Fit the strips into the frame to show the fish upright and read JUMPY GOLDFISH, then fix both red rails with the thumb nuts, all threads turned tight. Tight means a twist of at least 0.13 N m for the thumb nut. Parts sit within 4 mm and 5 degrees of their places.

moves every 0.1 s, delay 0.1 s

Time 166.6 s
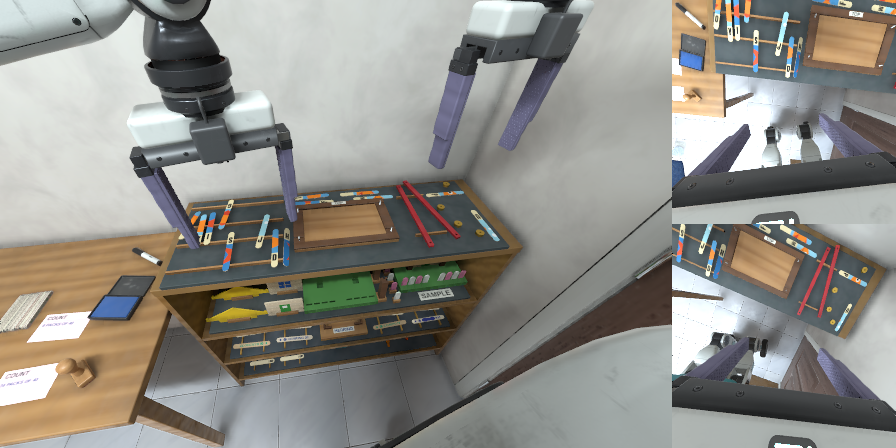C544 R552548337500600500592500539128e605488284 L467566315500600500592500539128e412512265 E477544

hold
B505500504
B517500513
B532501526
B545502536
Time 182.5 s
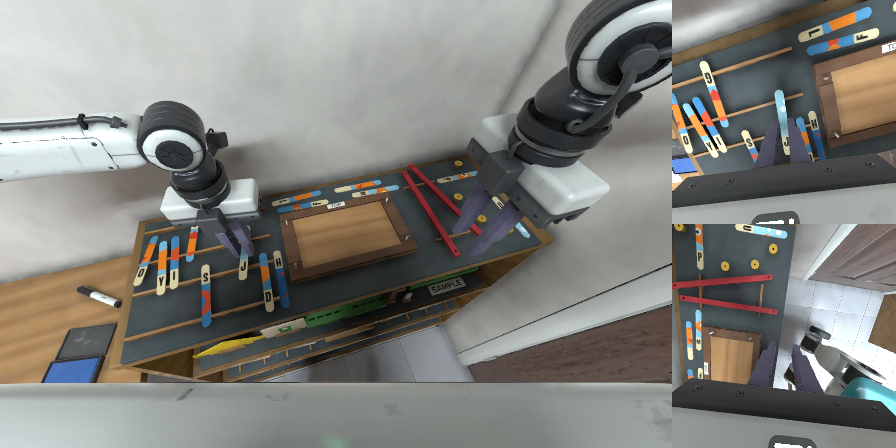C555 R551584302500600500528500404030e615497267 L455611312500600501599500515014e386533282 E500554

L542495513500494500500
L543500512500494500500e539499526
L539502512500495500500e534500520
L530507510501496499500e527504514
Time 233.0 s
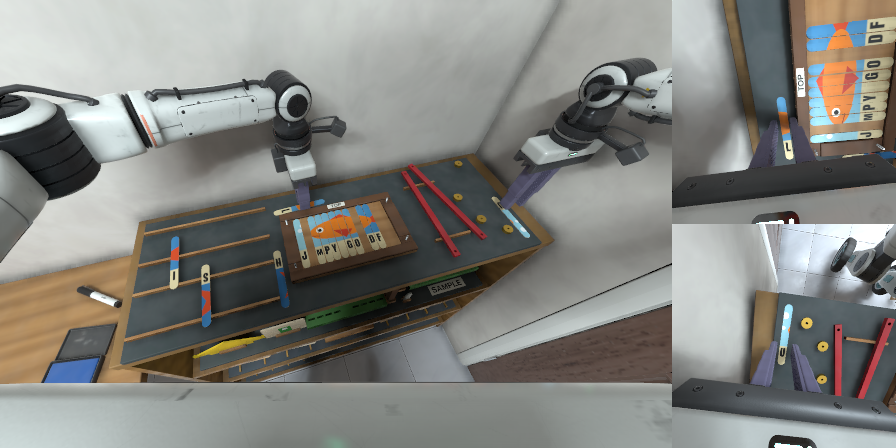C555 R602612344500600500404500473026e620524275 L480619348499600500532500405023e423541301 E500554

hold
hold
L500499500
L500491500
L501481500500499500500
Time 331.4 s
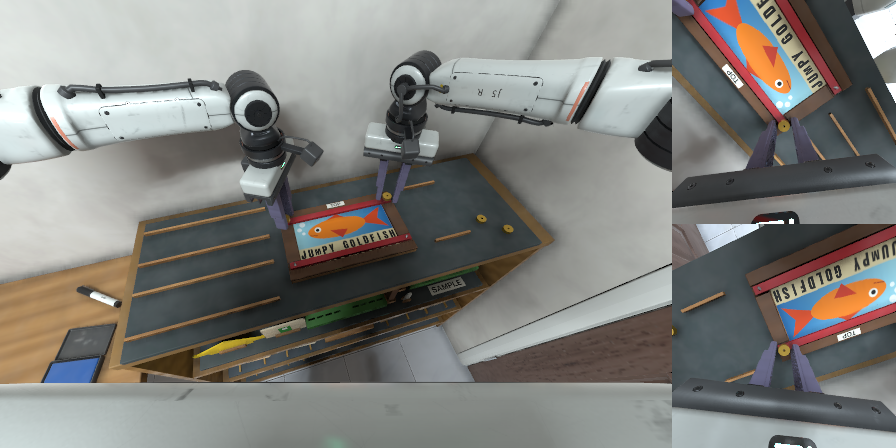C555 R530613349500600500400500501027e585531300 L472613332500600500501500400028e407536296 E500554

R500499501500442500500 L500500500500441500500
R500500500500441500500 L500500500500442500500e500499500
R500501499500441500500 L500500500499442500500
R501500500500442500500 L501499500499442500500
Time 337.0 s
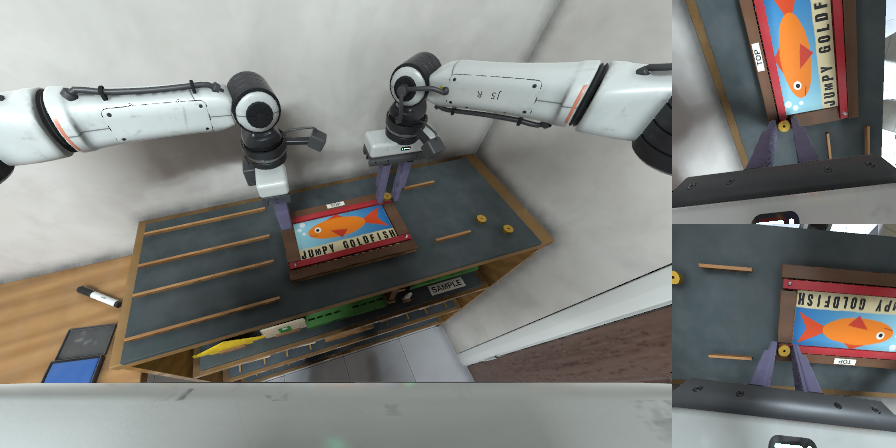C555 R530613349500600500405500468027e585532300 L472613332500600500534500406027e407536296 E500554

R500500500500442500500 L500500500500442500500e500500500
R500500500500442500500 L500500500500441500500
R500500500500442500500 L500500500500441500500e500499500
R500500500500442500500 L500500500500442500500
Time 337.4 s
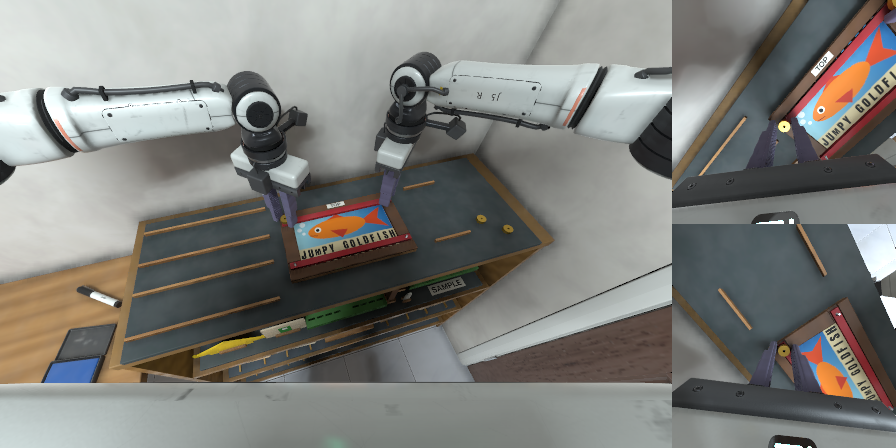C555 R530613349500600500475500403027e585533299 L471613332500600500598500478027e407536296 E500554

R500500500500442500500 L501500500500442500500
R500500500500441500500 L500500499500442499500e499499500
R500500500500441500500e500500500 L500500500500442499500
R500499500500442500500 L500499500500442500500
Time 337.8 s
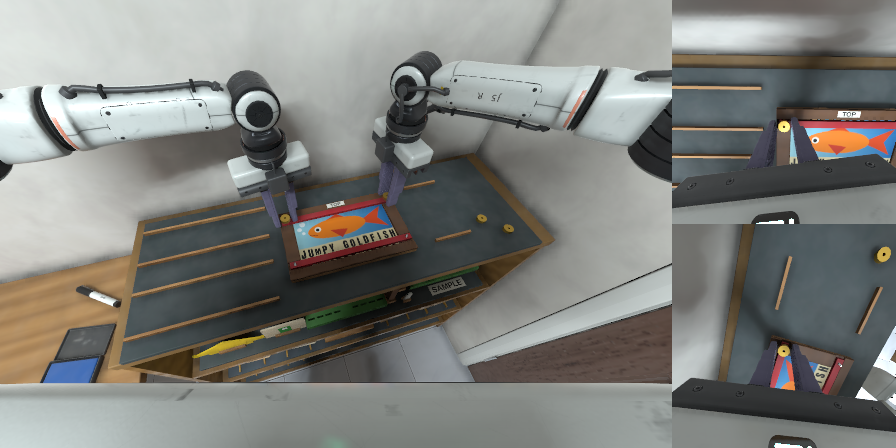C555 R530613349500600500551500414027e585533299 L472612332500600500585500553027e407535296 E500554

R500499500500442500500 L500500500500441500500
R500501500500444499487 L500501500500443500487
R500500501500454499500 L500500500499454500500
R500500500500467500500 L500500500500467500500
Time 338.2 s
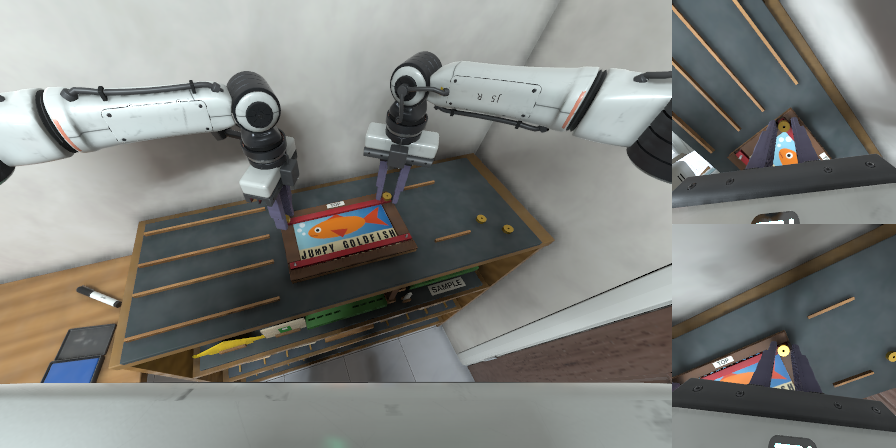C555 R530613349500600500599500488027e585534299 L472613332500600500509500600021e407536296 E500554

R500500500500482500500 L500500500500483500500
L500500500500495500500
hold
L500500500500500500494
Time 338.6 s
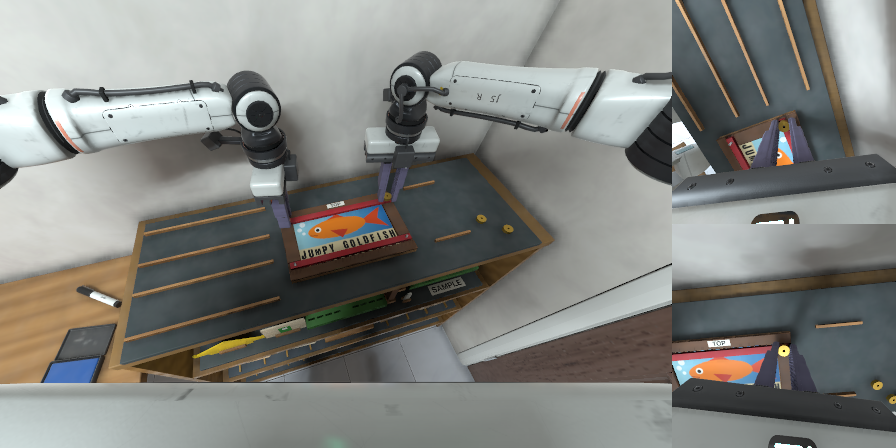C555 R530613349500600500600500505019e585534299 L472613332500600500493500600019e407537296 E500554

R501500500500500500493
R501500500500500500504
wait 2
R500500500500525500500 L500500500500525500500e500497500
R500500500500549500500 L500500500500549500500
R500500500500557500500 L500500500500557500500
R500500500500554500500 L500500500500553500500e498498499
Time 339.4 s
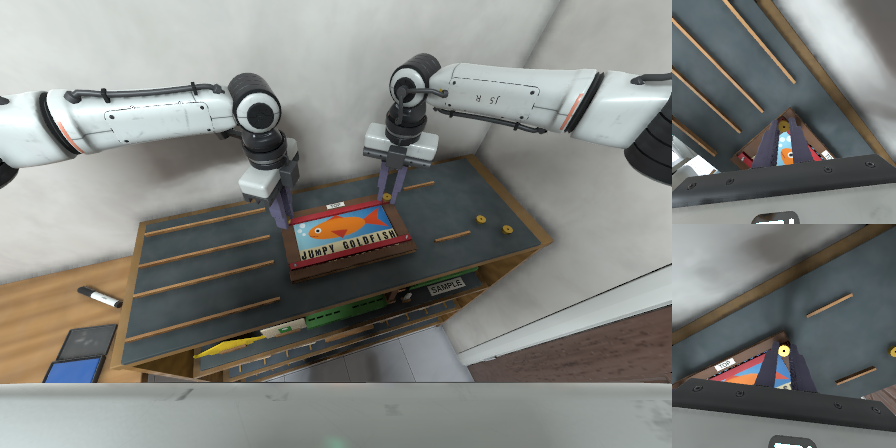C555 R530614349500600500586500448019e585534299 L472614332500600500550500587019e407537296 E500554

R500500500500533500500 L500500500500533500500
R500500500500511500500 L500500500500512500500
hold
hold
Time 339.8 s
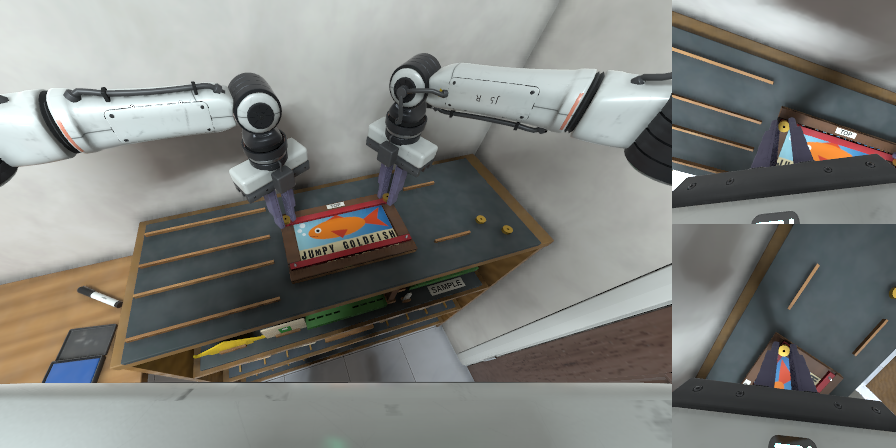C555 R530614349500600500567500426019e585534299 L472614332500600500573500568019e407536296 E500554

R500500500500524500500 L500500500500524500500
R500500500500549500500e499496500 L500500500500548500500e500502500
R500500500500557500500 L500500500500556500500e498498499
R500500500500553500500 L500500500500553499500
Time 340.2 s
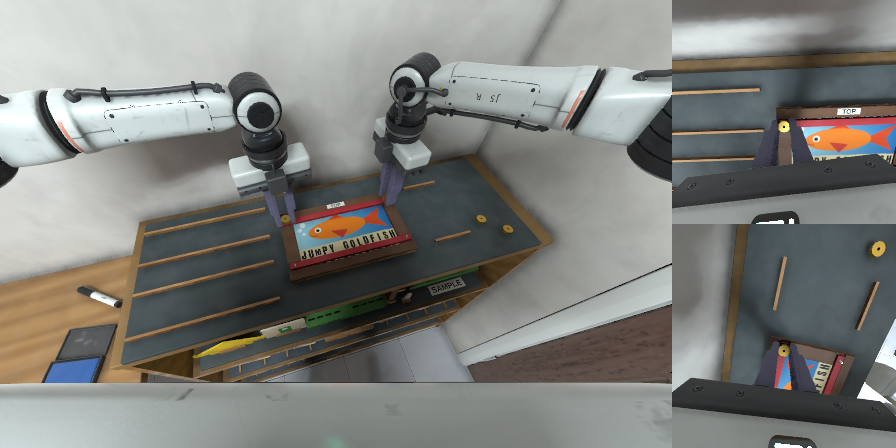C555 R530613349500600500526500403019e585533300 L472613332500600500596500528019e407536296 E500554

R500500500500533500500 L500500500500534500500
R500500500500512500500 L500500500500512500500
hold
hold
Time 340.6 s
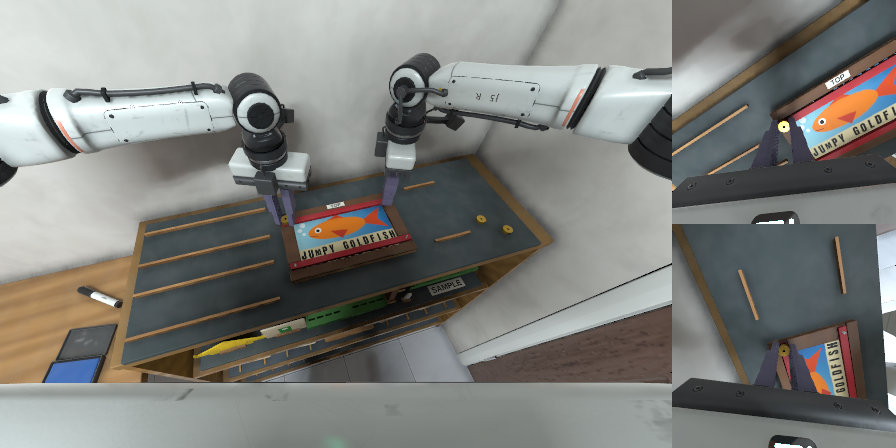C555 R530614349500600500485500401019e585533300 L472614332500600500599500487019e407536296 E500554

R500500500500524500500 L500500500500524500500
R500500500500549500500e500499500 L500500500500549500500e499498500
R500500500500557500500 L500500500500557500500
R500500501500553500500 L499500500500553500500
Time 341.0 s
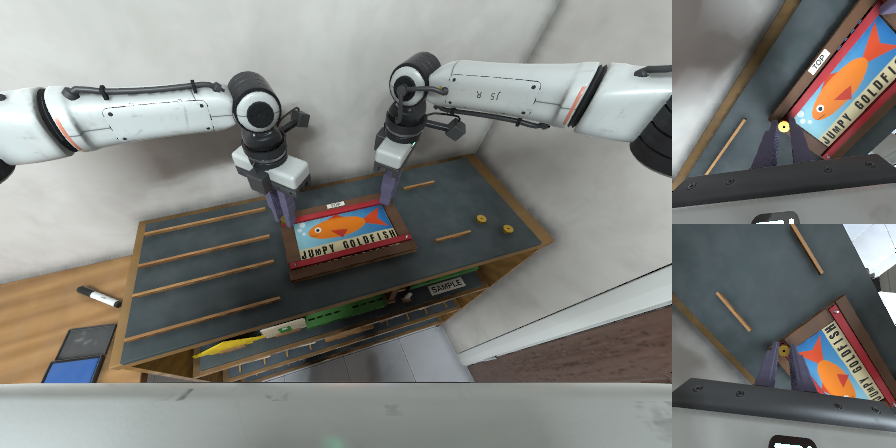C555 R530613349500600500442500419019e585532300 L472613332500600500582500443019e407535296 E500554

R500500501501533500500 L499500500500533500500
R500500501501512500500
hold
L500500500500500500500
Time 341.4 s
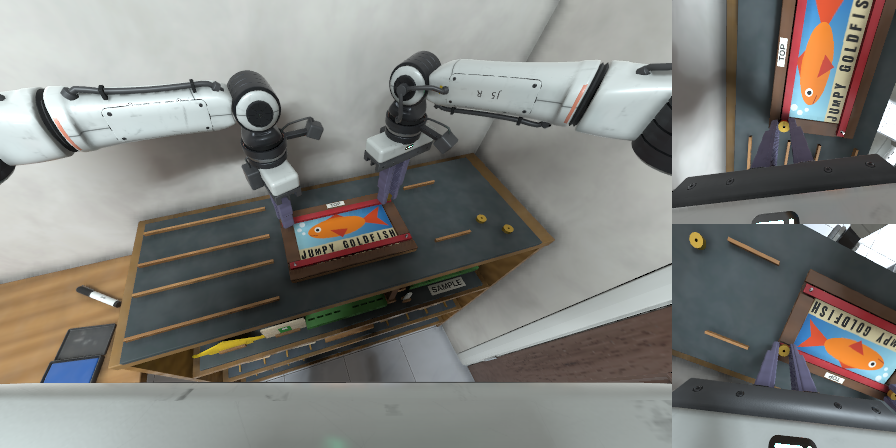C555 R530613349500600500414500449019e585532300 L472613332500600500554500416019e407536296 E500554

hold
R500500501500503500500 L500500500500504500500
R500500501500524500500 L499500500500524500500e500498500
R500500501500546500500 L499500500500546500500
R501500500501556500500 L500500500500555500500
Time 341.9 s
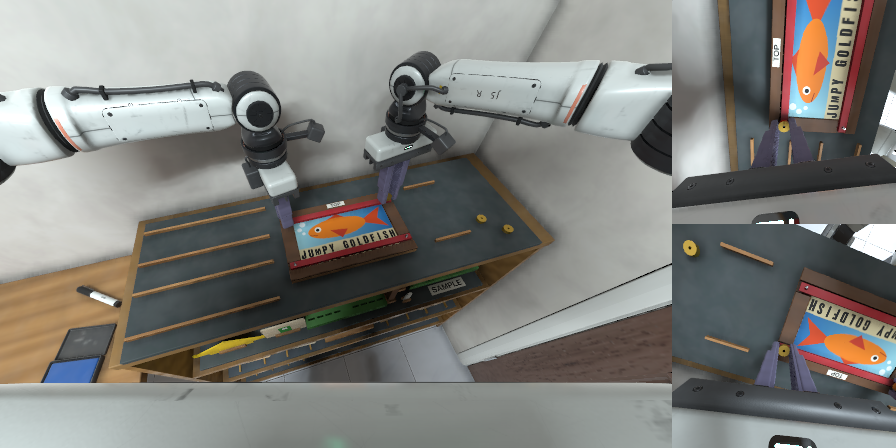C555 R530614349500600500404500472019e584532300 L472614332500600500530500405019e407536296 E500554

R501500500501554500500e502499499 L500500500500553500500e500498500
R501500500500533500500 L500500500500534500500
R501500500500511500500
R501500500500502500500
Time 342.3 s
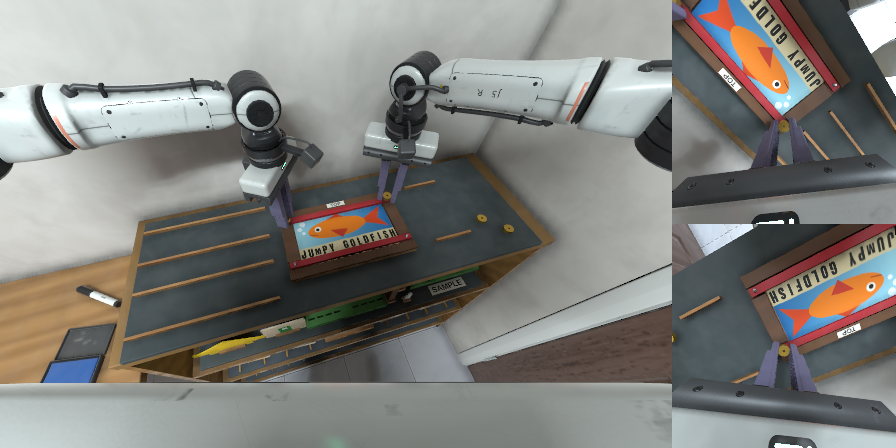C555 R530613349500600500405500533019e585531300 L472613332500600500469500405019e407535296 E500554

hold
R501500500500504500500 L500500500500504500500
R501500500500524500500 L500500500500524500500
R501500500500545500500 L500500500500546500500
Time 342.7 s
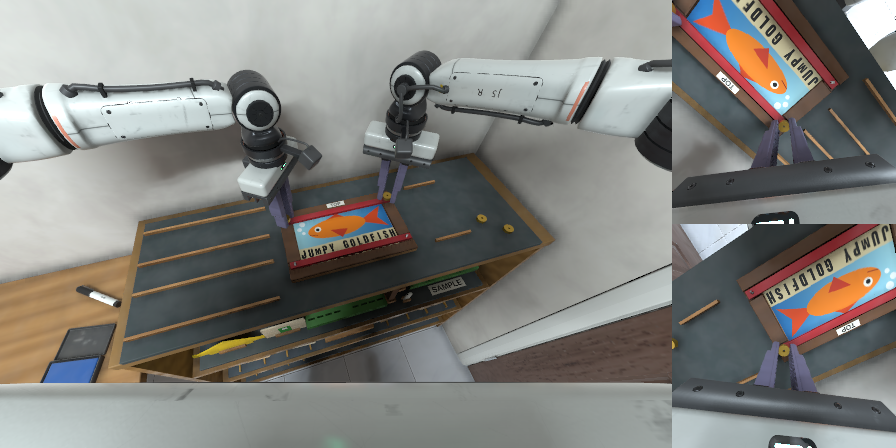C555 R530613349500600500409500541019e585531300 L472613332500600500462500408019e407535296 E500554

R501500500500555500500e499495500 L500500500500556500500e499498499
R501500500500554500500 L500500500500553500500
R501500500500534500500 L500500500500533500500
L500500500500512500500
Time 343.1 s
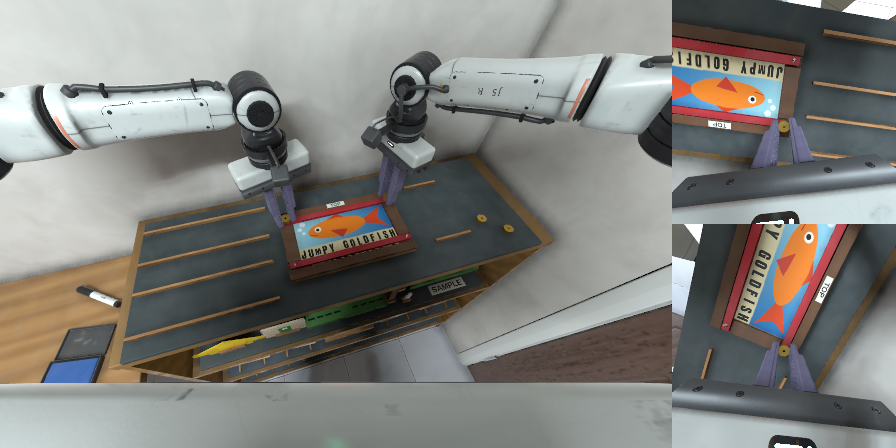C555 R530613349500600500456500590019e584529300 L472613332500600500411500454019e407535296 E500554

hold
R501500500500500499500
hold
hold
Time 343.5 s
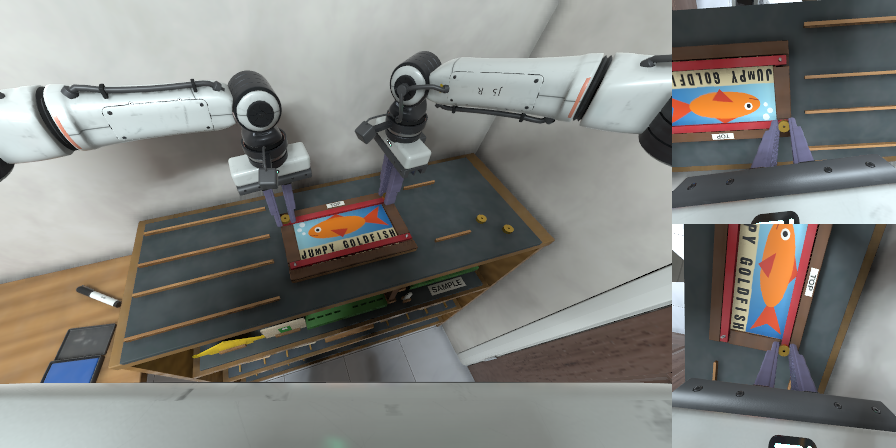C555 R530613349500600500466500594019e584529300 L472613332500600500407500464019e407535296 E500554

R501500500500519500500 L500500500500524500500
R501500500500539500500 L500500500500549499500e499497500
R501500500500545500500 L500500500500557499500
R501500500500542500500 L500500500500553500500
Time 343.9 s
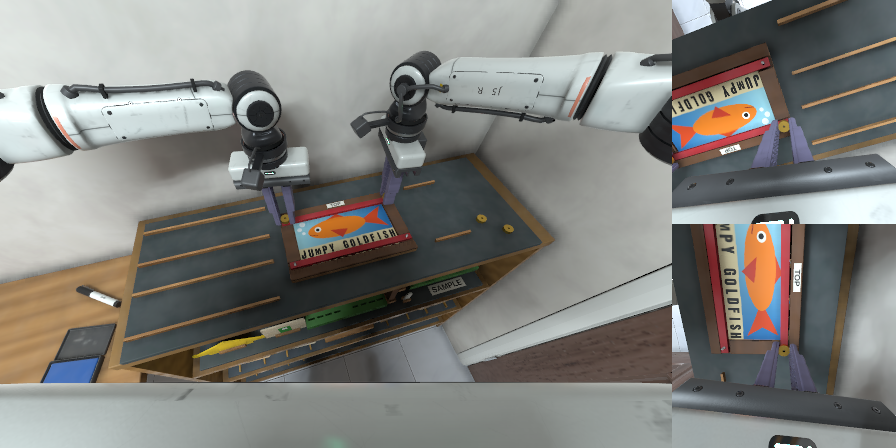C555 R530612349500600500502500600019e584529300 L472612332500600500401500510019e407534296 E500554

R501500500500527500500 L500500500500533500500
hold
L500500500500502500500
hold
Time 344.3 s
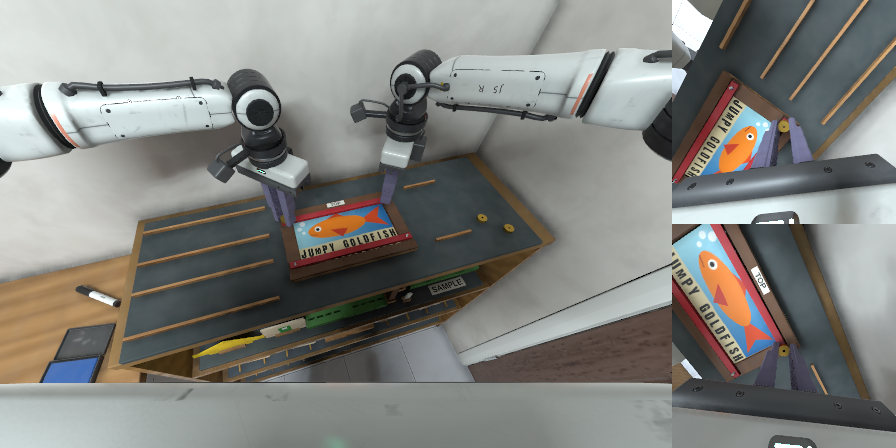C555 R530612349500600500534500594019e584528300 L472612332500600500412500548019e407535296 E500554

hold
L500500500500508500500
L500500500500517500500
L500500500500521500500
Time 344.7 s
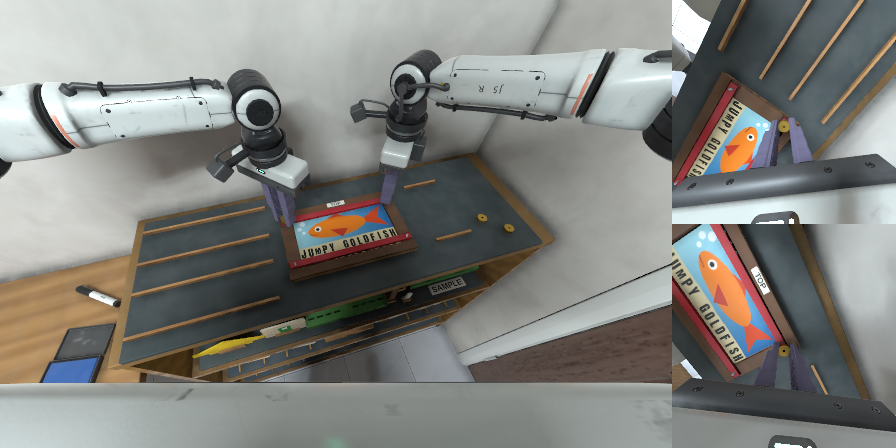C555 R530612349500600500534500594019e584528300 L472612332500600500415500553019e407535296 E500554

L500500500500520500500
L500500500500512500500
Le500497500
hold
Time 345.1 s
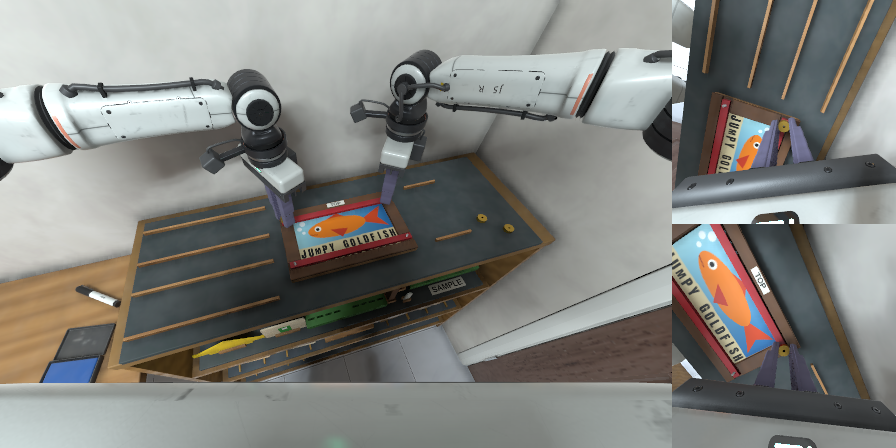C555 R530613349500600501534500594019e584528300 L472613332500600500432500574019e407535296 E500554

hold
R501500500500500500510 L500500500500500500510
R501500500500500500509 L500500500500500500509
hold
hold
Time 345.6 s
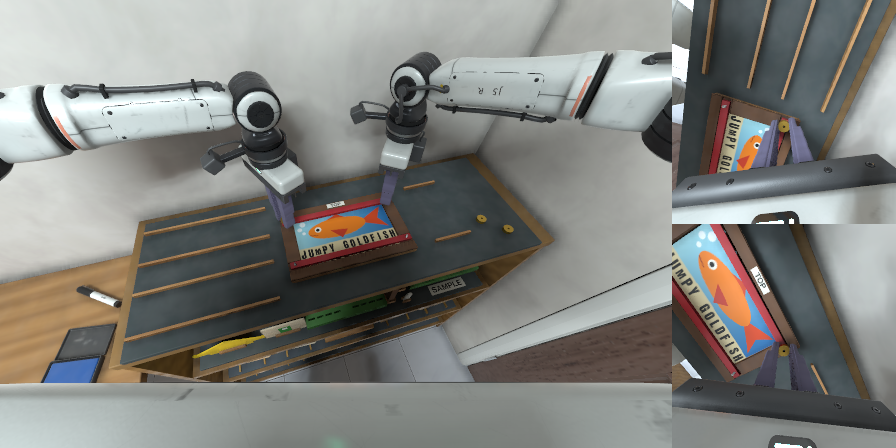C555 R530613349500600501534500594019e584529300 L472613332500600500432500574019e407535296 E500554

hold
hold
R499500499500498500500 L500500500500498500500
R499500499500490500500 L500500500500489500500
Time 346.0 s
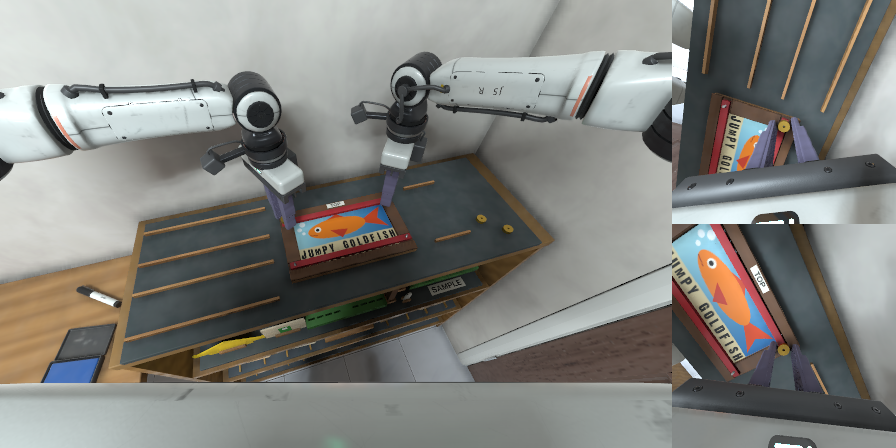C555 R530613349500600501533499594028e584528300 L472613332500600500431500573028e407535296 E500554

R500500500500478500500 L500500500500478500500
R500500500500465500500 L500500500500465500500
R500500500500455500500 L500500500500455500500e498498499
R500500500500450499500 L500500500500451500500
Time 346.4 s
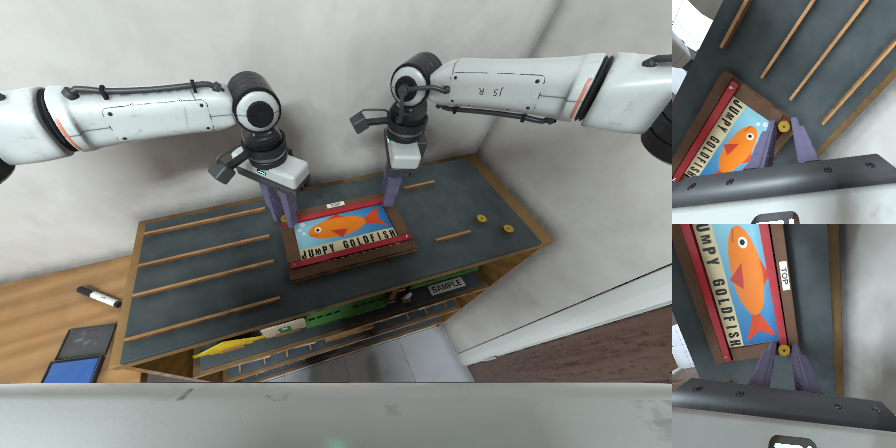C555 R530613349500600501493499600028e585529300 L472613332500600500408500540028e407536296 E500554

R500501500500449499500 L500500500500450500500
R500501500500450500500 L500500500500449500500e500500500
R500500500500450500500 L500500500500449500500
R500500500500449500500 L500500500500450500500
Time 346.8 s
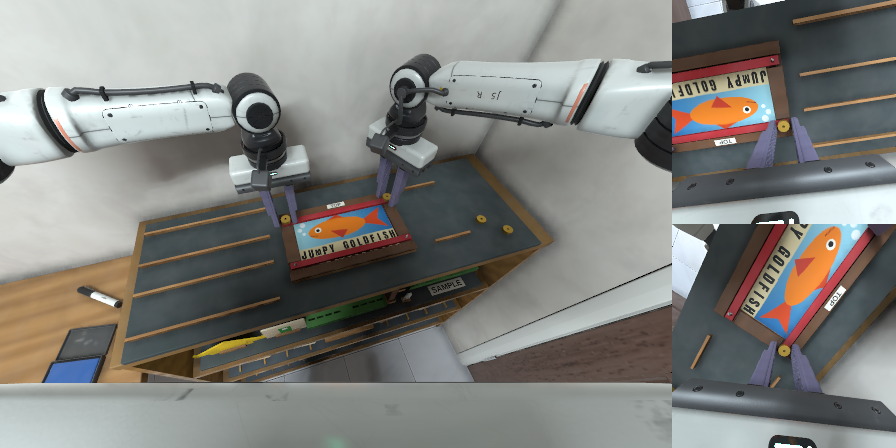C555 R530614349500600500420500559028e585531300 L472614332500600500410500456028e407536296 E500554

R500500500500449500500 L500501499500450500500e501499501
R500500501500450500500e500501500 L500500500500449500500
R500499500500450500500 L500499500500449500500
R500499500500450500500 L500499500500450500500
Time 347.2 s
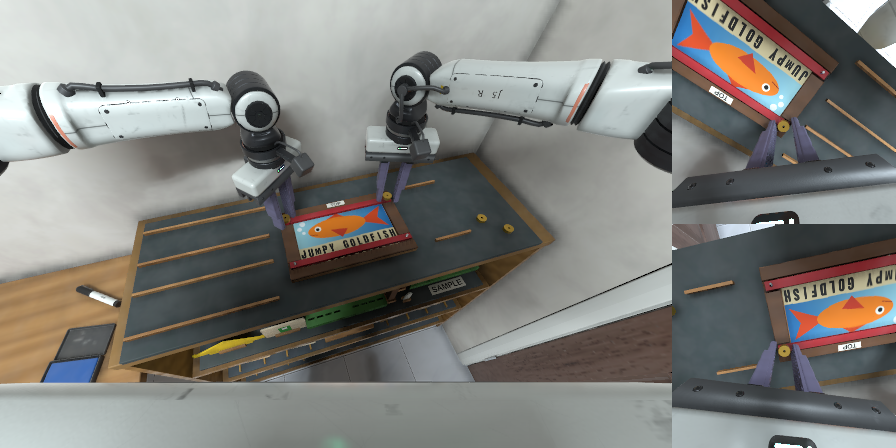C555 R530613349500600500400500496028e585532299 L472613332500600500458500409028e407535296 E500554

R500501500500451500500 L500501500499452500500
R500500500500460500500 L500500501500460500500
R500500499500472500486 L500500500500471500486
R500500500500485500500 L500500499500485500500
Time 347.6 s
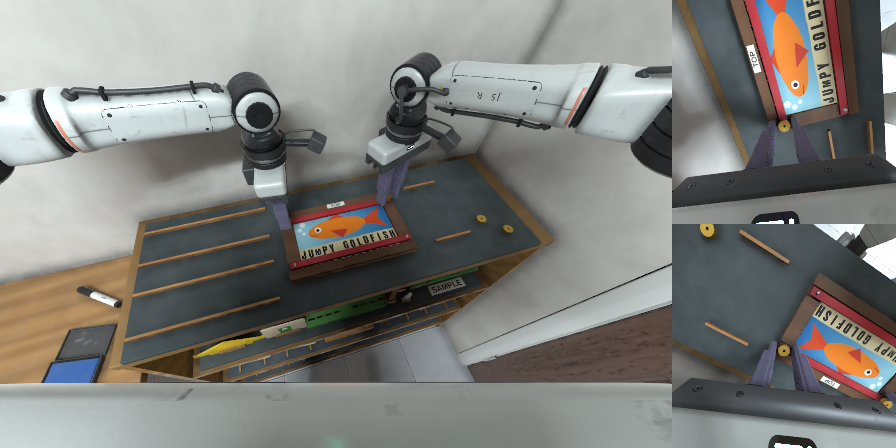C555 R530613349500600500423500436028e585532299 L472613332500600500522500402028e407536296 E500554

hold
hold
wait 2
R500500500500500500492
L500500500499500500492
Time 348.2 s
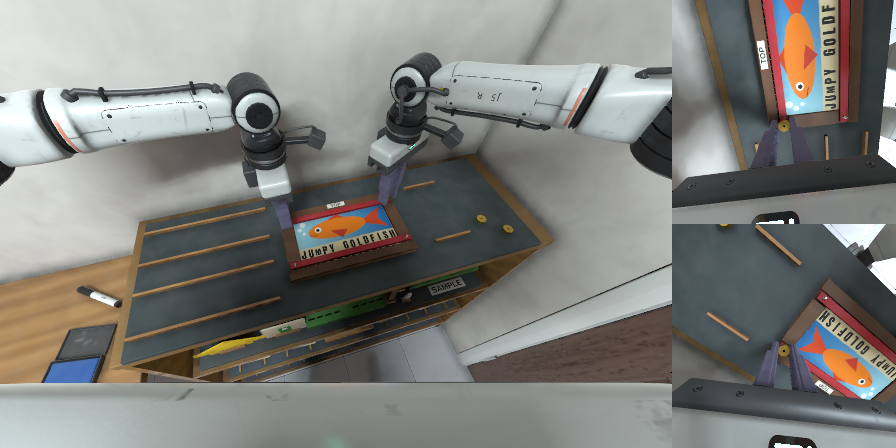C555 R530613349500600500429500430020e585532300 L472613332500600500530500405020e407536296 E500554

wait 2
R500500500500524500500 L500500500500524500500e501496501
R500500500500549500500e499495500 L500500500500548500500
R500500500500557500500 L500500500500557500500
R500500500500553500500 L500500500500554500500
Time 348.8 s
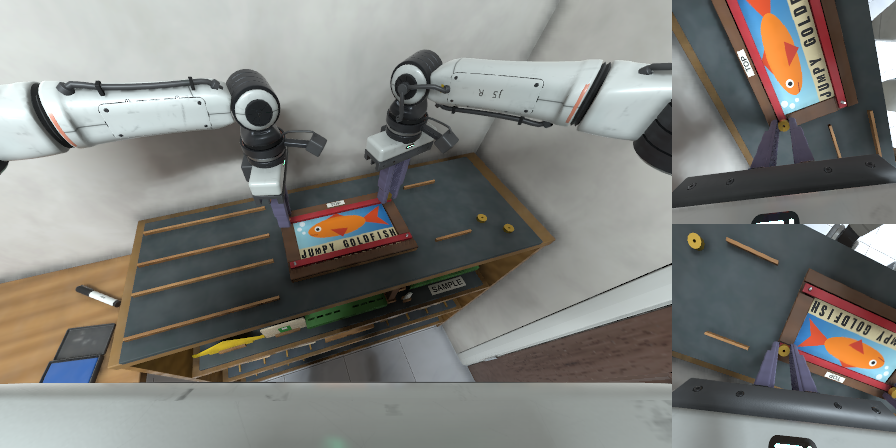C555 R530613349500600500405500470020e585530299 L472613332500600500484500401020e407534296 E500554

R500500500500533500500 L500500500500533500500
R500500500500512500500 L500500500500511500500
hold
hold
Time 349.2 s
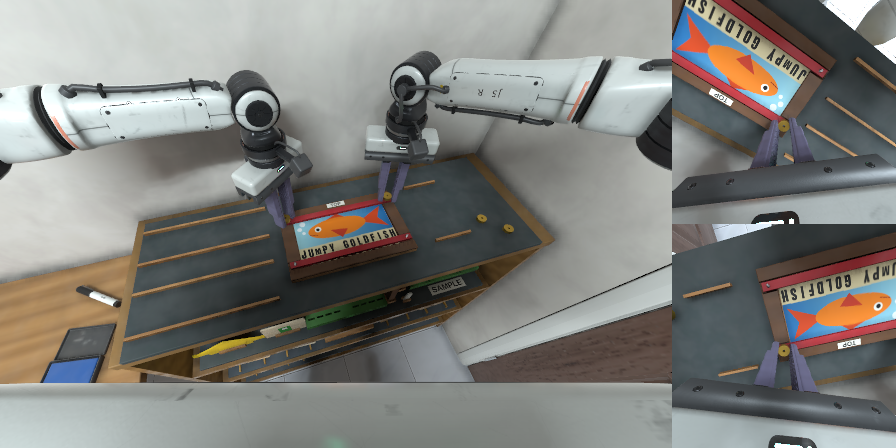C555 R530613349500600500401500510020e585530300 L472613332500600500446500416020e407535296 E500554

R501500500500524500500 L500500500500524500500
R501500500500548500500 L500500499500549500500
R501500500500556500500 L500500499500557500500e500499500
R501500500500554500500 L500500499500553500500
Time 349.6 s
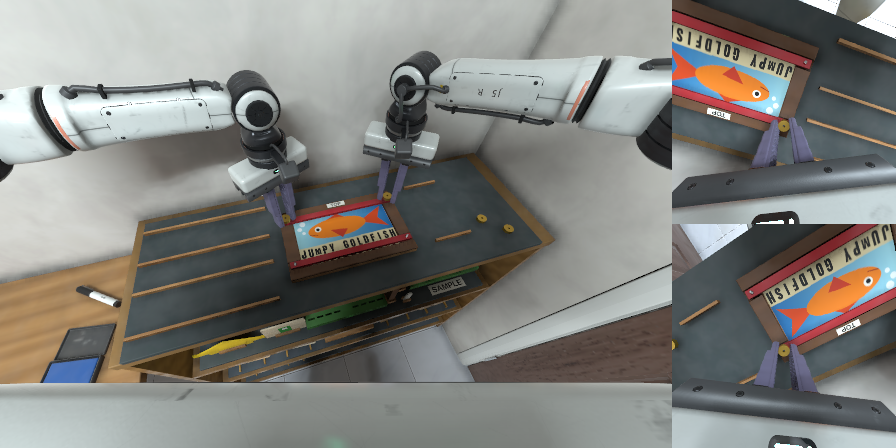C555 R530613349500600500410500544020e585530300 L472613332500600500419500441020e407535296 E500554

R501500500500534500500 L500500499500533500500
L500500499500512500500
R501500500500502500500 L500500499500503500500
hold
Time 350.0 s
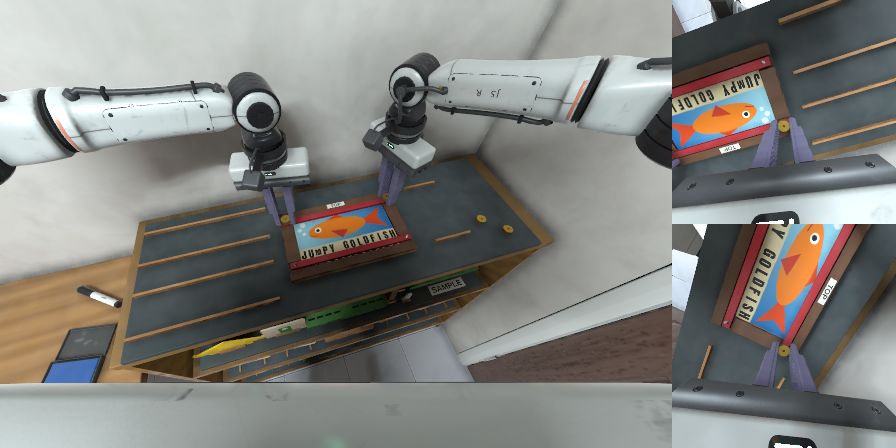C555 R530613349500600500444500583020e584530300 L472613332500600500401500488020e407536296 E500554

hold
R501500500500524500500 L499500499500510500500
R501500500500548500500 L499500499500520500500
R501500500500557500500 L499500499500524500500e501497501
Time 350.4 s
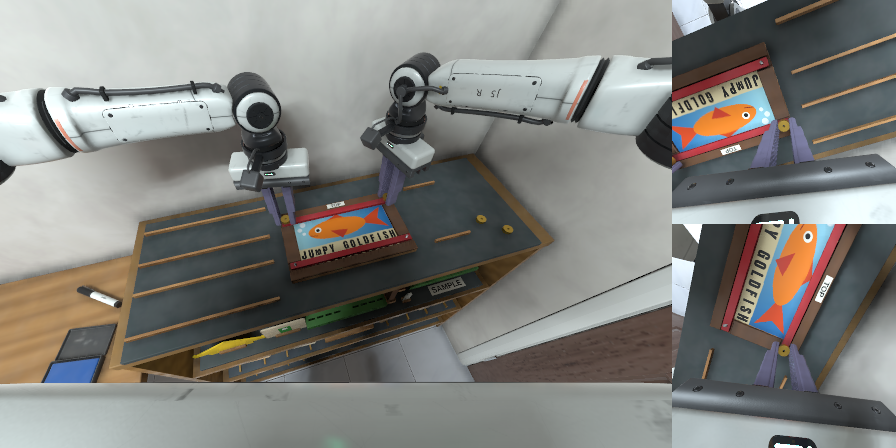C555 R530613349500600500457500590020e584530300 L472613332500600500400500494020e407536296 E500554

R501500500500555500500 L499500499500523500500
R500500500500534500500 L499500500500514500500
R500500500500512500504
L500500500500501501504
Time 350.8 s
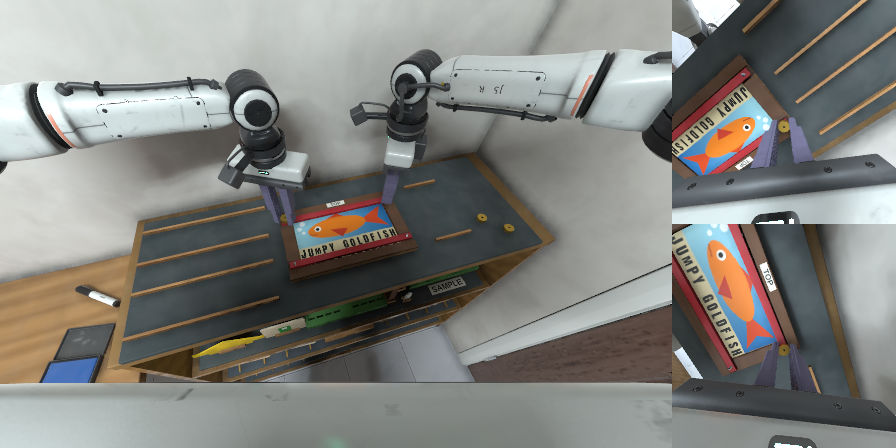C555 R530612349500600500526500597019e584529300 L472612332501600500403501523019e406534296 E500554

hold
hold
hold
hold
R499500500500503500500 L500500500500516500500
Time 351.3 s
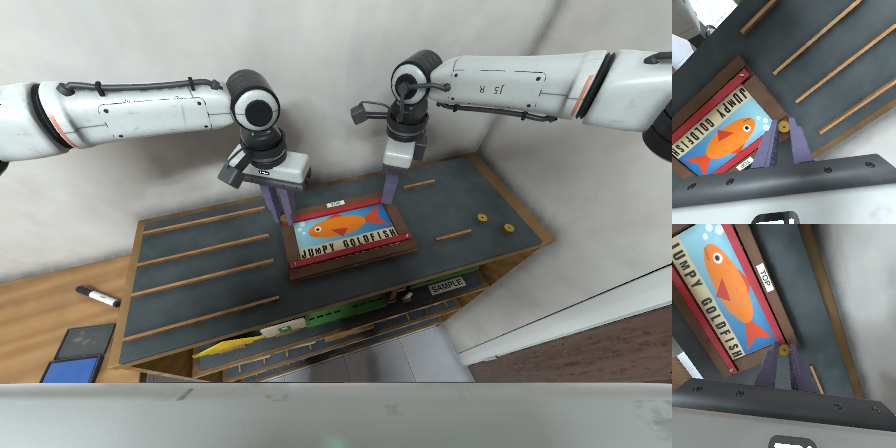C555 R530612349500600500527500596019e585529300 L472612332500600500403500524019e407534296 E500554

R499500500500504500500 L500500500500532500500
R499500500500505500500 L500500501500538500500
R499500500500505500500e499496500 L500500501500536500500e501498501
L500500499500523500500
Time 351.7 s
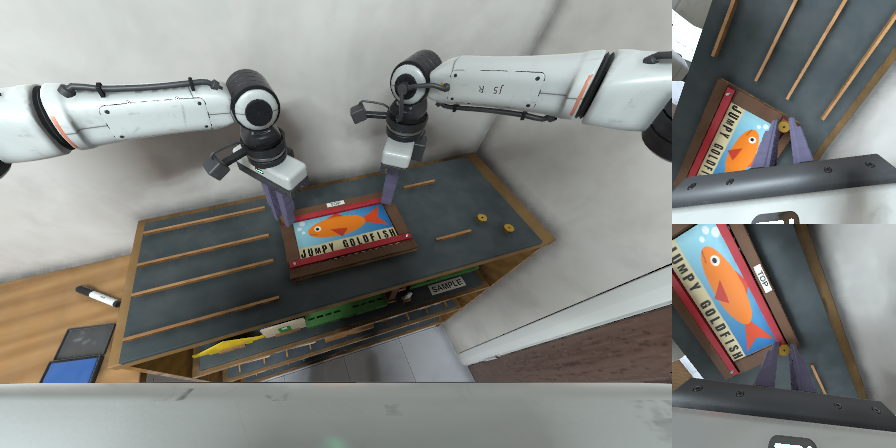C555 R530613349500600500532500595019e584528300 L471613332500600500426500567019e407535296 E500554

L501500499500509500500
hold
hold
R499500501500501500510 L501500499500502499510
R499500501500501500509 L501500499500502499508
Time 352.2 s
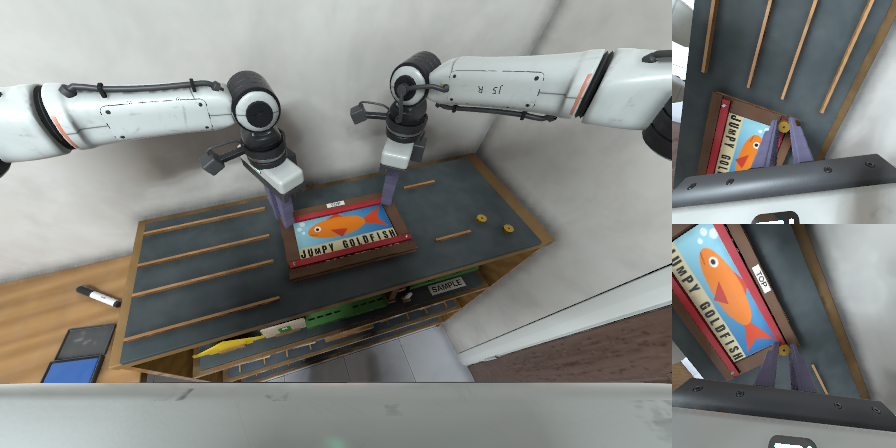C555 R530613349500600500533500594019e584528300 L471613332500600500431500572019e407535296 E500554

L501500499499501500500
hold
hold
hold
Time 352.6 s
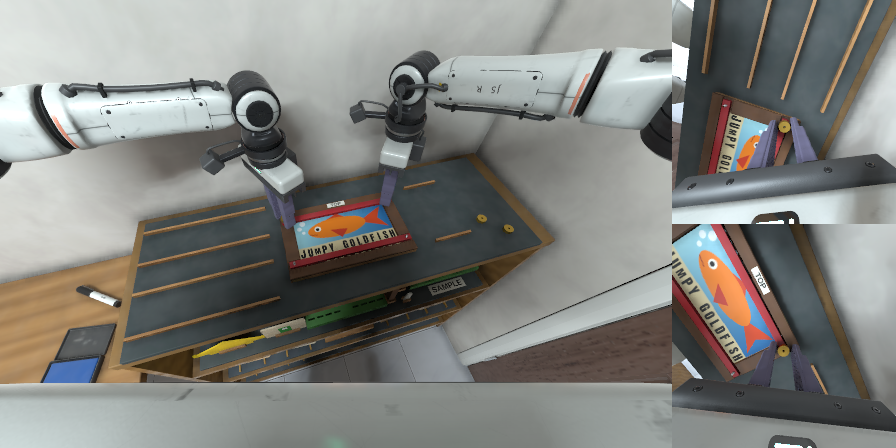C555 R530613349500600500534500594028e584528300 L472613332500600500432500573029e407535296 E500554

hold
hold
hold
hold
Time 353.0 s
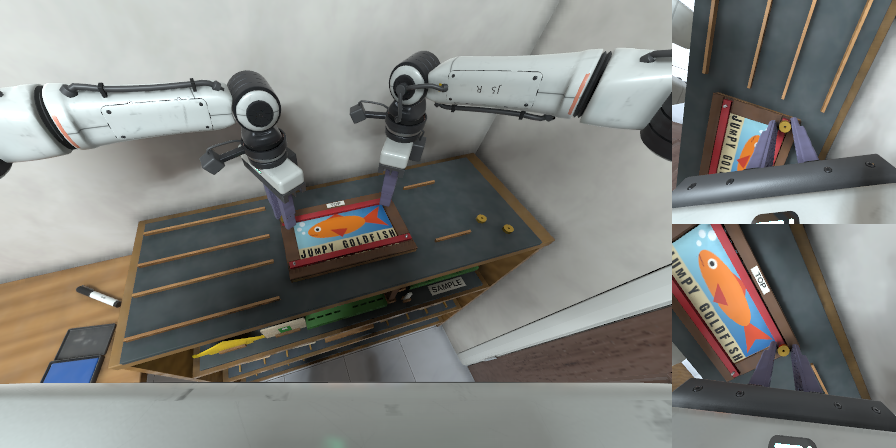C555 R530613349500600500534500594028e584528300 L472613332500600499432500573027e407535296 E500554

hold
R501492500 L500492500
R501485499500499500503 L499485500500499500503
R504485498500491500500 L497485498500493500500
R508489498499482500500 L494489496500486500500
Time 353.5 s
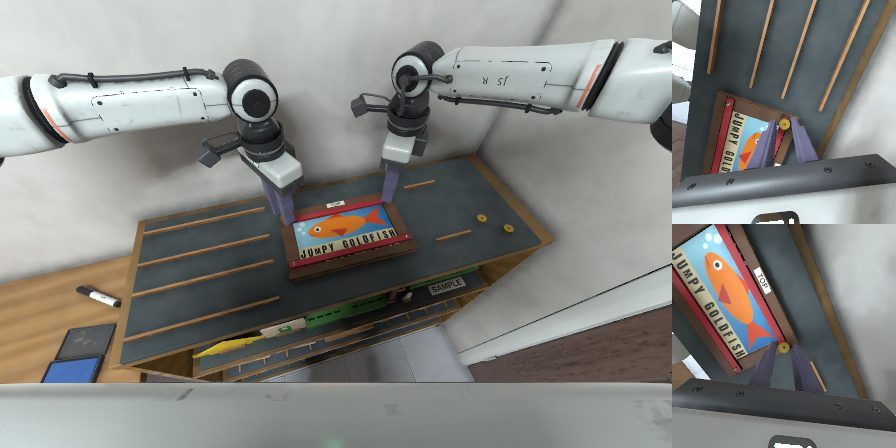C555 R530609349500600500531500595028e584527299 L471609332500600500430500572027e407533296 E500554

R513493497498471500500 L490493494500478500500
R517496495498462501500 L487496492500472500500
R519498494498457501500 L486497490500468500500e486496492
R521498494498456501500 L486497490500466500500e487494492
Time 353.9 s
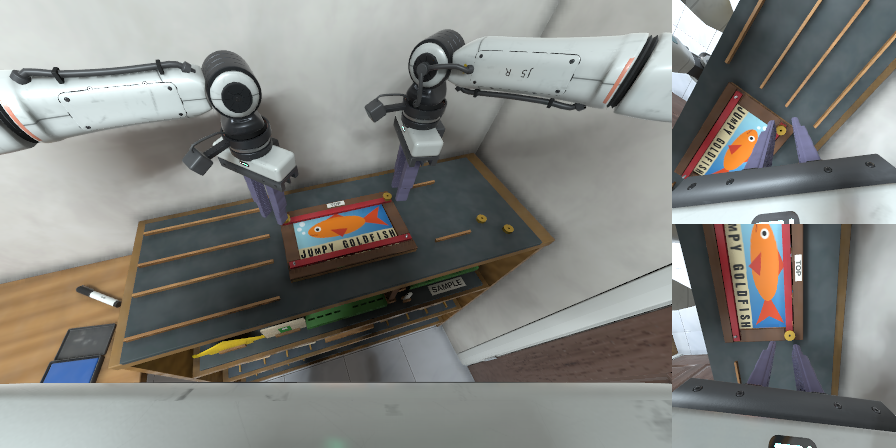C555 R537606347500600498484502599031e589526298 L467606329500600500409500542030e402532293 E500554

R521498493498455502500 L485498490500466500500e486496491
R521498493497454502500 L484498489499466500500
R521498494497454502500 L485498489499465500500
R520499494498454502500 L485499490500465500500
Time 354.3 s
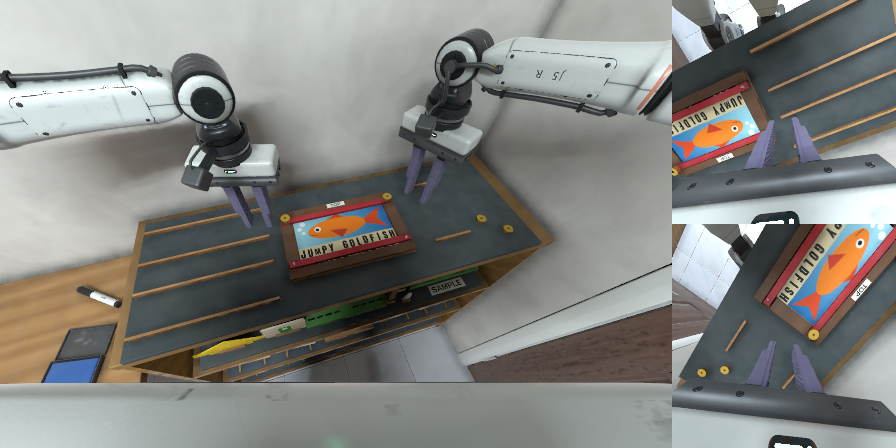C555 R547605344500600493419504559031e598527294 L459605324501600500401501484030e393531288 E500554

R520499494498454503500 L485499490500466501500
R521499494498455504500 L485499490499466500500e487498489
R521499494497455504500 L485500490499466500500e488497489
R520499493497454504500 L485500490500465500500e486498487
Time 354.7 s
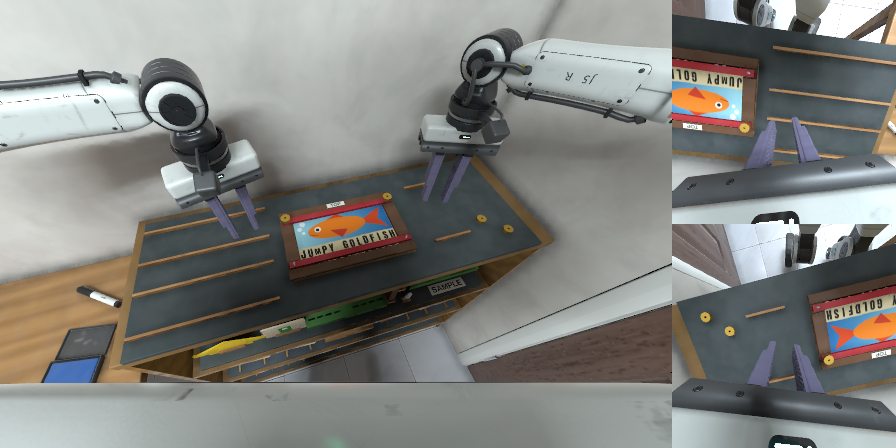C555 R555605342500600491400500502031e602528291 L453604320501600500419501442030e389530284 E500554

R520499494498454505500 L485500489500465500500
R521500494498454505500 L485500490499466500500
R521501493497455505500 L485501490499466501500
R520500494497455506500e510498491 L485501490500466501500
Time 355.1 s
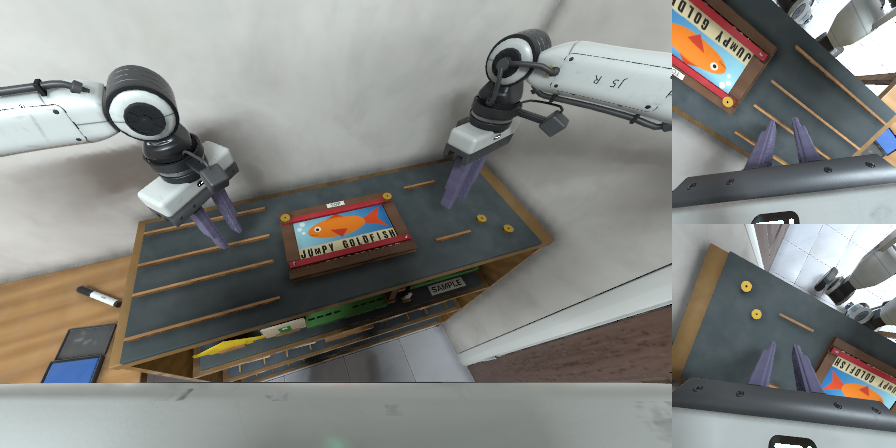C555 R565605338500599487428491431031e609530286 L446605315500600500465500406030e381530276 E500554

R521500494498455506500 L485500489500466500500e488497485
R521500494498455507500 L485498489499465500500
R520501494497454507500 L485497490499465500500
R520502494497454507500 L485498490500466500500
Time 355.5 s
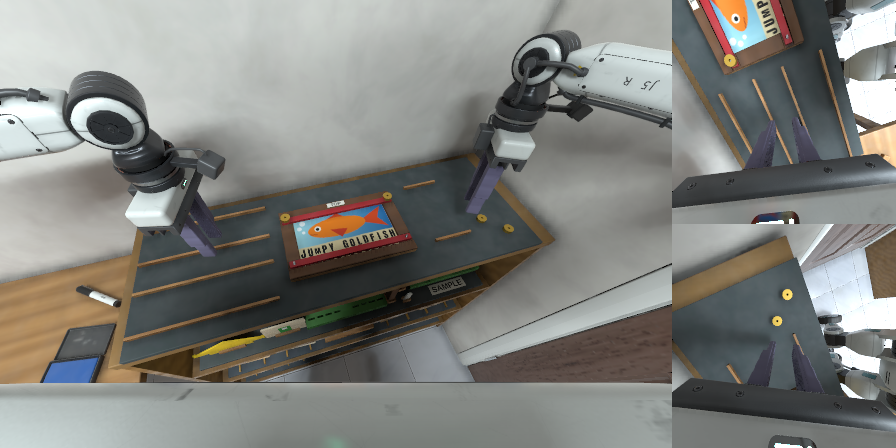C555 R575605336500599484490484402031e613530283 L439604310500600500518500402030e376530270 E500554

R521501494498455508500 L486498491500469500500
R521501494498455508500 L488498492499473500500
R521502494497455508500 L491499494499479500500
R520503493497455509500 L494500496500486500500
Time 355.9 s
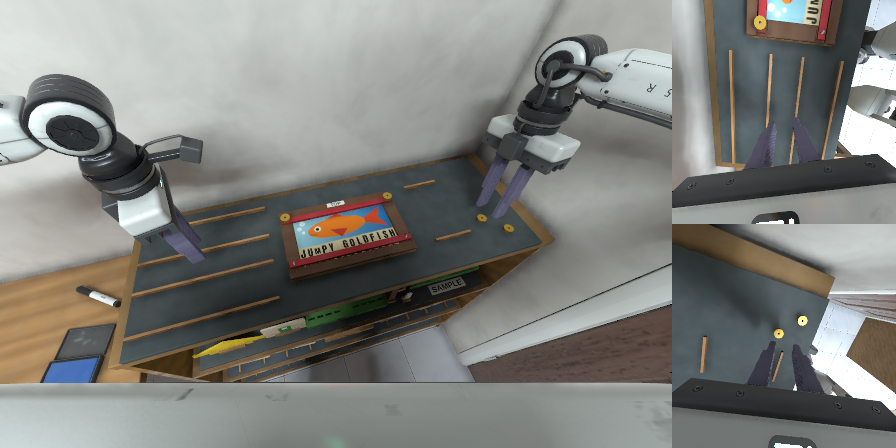C555 R584605333500598480557483419031e617532279 L434603307501600500556500417030e372530264 E500554

R520502494498455509500 L497500498500493501500
R520502494498456509500
R519503494497460509500e504500495
R516505495498465508500e504498495 L500500500
